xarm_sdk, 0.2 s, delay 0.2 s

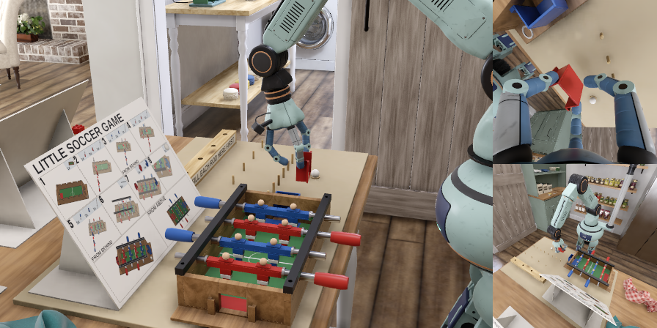R 432 -122 115, -25 0 -97, 50 -86 -13, 50, tips 0 -37 146, 21 12 143, -31 22 146. Base. Camera 190 1185 661, 25 -89 -39, -97 -26 -2
arm.set_servo_cartesian([432.0, -121.6, 115.1, -172.4, 12.7, 31.6])
arm.set_gripper_position(301)
arm.move_thumb(0.0, -37.4, 146.3)
arm.move_index(20.9, 11.8, 143.3)
arm.move_middle(-31.2, 21.7, 146.0)
base.move(0.0, 0.0, 0.0)

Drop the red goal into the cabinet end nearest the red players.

arm.set_servo_cartesian([437.9, -63.4, 146.2, -171.9, 13.0, 42.2])
arm.set_gripper_position(211)
arm.move_thumb(0.0, -28.1, 144.3)
arm.move_index(20.7, 11.6, 143.2)
arm.move_middle(-23.2, 9.3, 143.0)
